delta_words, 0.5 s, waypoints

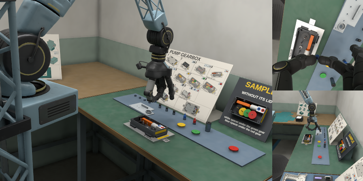R 108 456 1246, 1 100 0, 56 -1 83, 4, tips 0 -15 158, 30 96 176, 0 12 160, -30 96 176. Camera 579, 2 32 95, 100 -5 0

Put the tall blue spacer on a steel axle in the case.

R left 18 up 13 near 37 tipnear 1 ccw 35 close 4t500505497i500500500m500493496r500500500
